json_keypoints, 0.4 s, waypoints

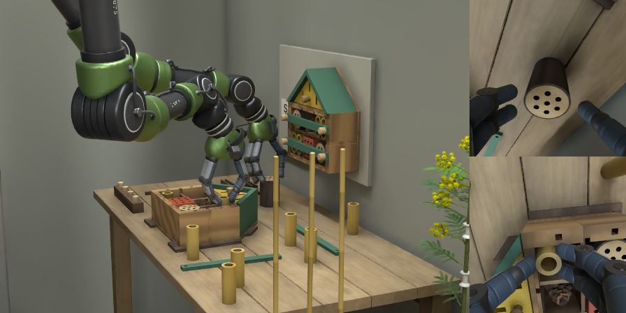R 450 -18 97, -4 1 -100, -98 18 4, 17, tips 0 -19 145, 12 17 146, -12 15 147. L 691 146 80, 3 -24 -97, 98 21 -2, 62, tips 0 40 146, 12 -39 147, -12 -39 147. Base. Camera -424 -1413 555, 53 82 -22, 84 -55 -1
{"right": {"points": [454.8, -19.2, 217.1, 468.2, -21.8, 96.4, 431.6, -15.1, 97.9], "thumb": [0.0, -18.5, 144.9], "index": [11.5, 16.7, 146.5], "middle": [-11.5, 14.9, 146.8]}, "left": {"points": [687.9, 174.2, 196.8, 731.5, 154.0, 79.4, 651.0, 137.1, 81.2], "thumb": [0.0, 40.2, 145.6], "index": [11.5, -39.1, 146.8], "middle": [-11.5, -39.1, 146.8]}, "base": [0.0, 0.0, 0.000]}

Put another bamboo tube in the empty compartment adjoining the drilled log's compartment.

{"right": {"points": [456.1, -22.3, 232.8, 473.7, -25.1, 111.9, 428.6, -16.0, 113.9], "thumb": [0.0, -23.8, 145.0], "index": [11.5, 21.8, 146.7], "middle": [-11.5, 20.1, 147.1]}, "left": {"points": [687.6, 174.7, 184.4, 724.5, 153.1, 67.2, 657.7, 139.0, 68.7], "thumb": [0.0, 32.7, 145.6], "index": [11.5, -31.7, 146.8], "middle": [-11.5, -32.7, 146.8]}, "base": [0.0, -0.2, 0.000]}
